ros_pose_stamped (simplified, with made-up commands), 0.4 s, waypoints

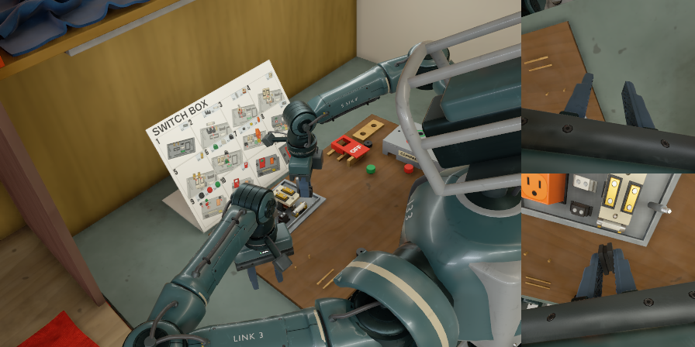R 484 -67 110, 0 0 -100, 56 -83 0, 16. L 340 199 143, 0 0 -100, 46 89 0, 39. Base. Camera -182 577 957, 61 -47 -64, -68 -72 -12
right_pose: {position: {x: 0.4841, y: -0.0671, z: 0.1098}, orientation: {x: -0.957, y: -0.290, z: 0.001, w: 0.000}}
right_gripper: {position: 0.0157}
left_pose: {position: {x: 0.3400, y: 0.1991, z: 0.1425}, orientation: {x: 0.238, y: 0.971, z: 0.000, w: 0.001}}
left_gripper: {position: 0.0389}
base: {forward: 0.0000, left: 0.0000, turn_left: 0.000}

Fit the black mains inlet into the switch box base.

right_pose: {position: {x: 0.5156, y: -0.0732, z: 0.1131}, orientation: {x: -0.999, y: -0.043, z: 0.001, w: 0.001}}
right_gripper: {position: 0.0109}
left_pose: {position: {x: 0.3401, y: 0.1990, z: 0.1427}, orientation: {x: 0.238, y: 0.971, z: 0.000, w: 0.001}}
base: {forward: -0.0001, left: 0.0001, turn_left: 0.000}
